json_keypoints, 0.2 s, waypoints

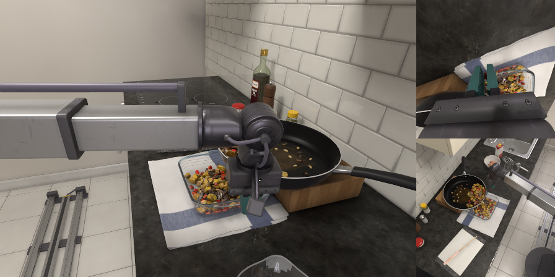R 778 -182 91, 2 6 -100, -97 24 0, 10. Camera 570 -540 458, 27 84 -47, 95 -30 1
{"arm": {"points": [775.6, -189.1, 211.2, 791.8, -185.6, 91.4, 763.2, -178.5, 91.4]}}

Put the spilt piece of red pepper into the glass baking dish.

{"arm": {"points": [736.6, -138.3, 211.4, 751.2, -140.4, 91.4, 722.7, -132.9, 91.4]}}
